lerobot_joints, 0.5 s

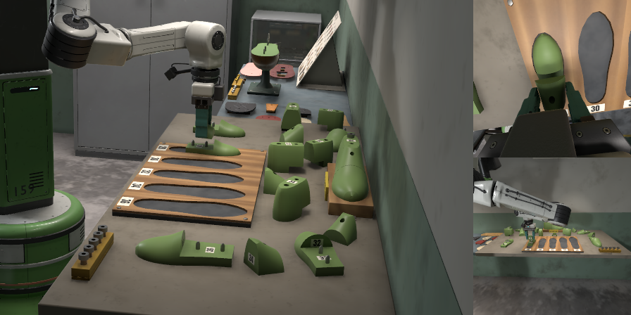R joints 36 72 -109 137 63 -91 59, 652 168 69, 0 0 -100, 70 -71 0, 47. Torso joints 473. Base. Camera 2053 -890 566, -73 61 -31, 63 78 5
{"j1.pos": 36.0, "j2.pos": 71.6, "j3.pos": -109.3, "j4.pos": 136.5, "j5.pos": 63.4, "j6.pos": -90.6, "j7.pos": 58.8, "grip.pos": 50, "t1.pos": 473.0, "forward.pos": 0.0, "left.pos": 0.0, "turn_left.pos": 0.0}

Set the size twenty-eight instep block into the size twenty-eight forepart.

{"j1.pos": 35.8, "j2.pos": 70.0, "j3.pos": -111.7, "j4.pos": 134.3, "j5.pos": 60.7, "j6.pos": -89.2, "j7.pos": 57.6, "grip.pos": 38, "t1.pos": 473.0, "forward.pos": 0.1, "left.pos": -0.1, "turn_left.pos": 0.0}
